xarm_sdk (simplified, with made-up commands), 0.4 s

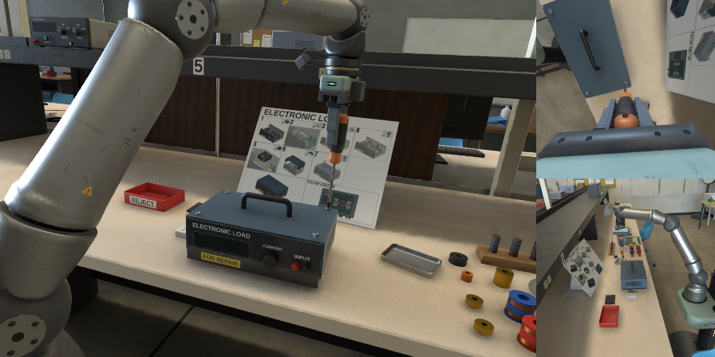R 526 -281 259, 0 0 -100, 98 -19 0, 31. Base. Camera -194 -362 388, 91 28 -30, 31 -95 6
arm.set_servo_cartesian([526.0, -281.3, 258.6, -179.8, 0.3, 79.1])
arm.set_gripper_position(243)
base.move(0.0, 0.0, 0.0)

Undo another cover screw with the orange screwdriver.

arm.set_servo_cartesian([524.1, -281.0, 256.7, -180.1, 0.3, 109.6])
arm.set_gripper_position(168)
base.move(-0.1, 0.0, 0.0)
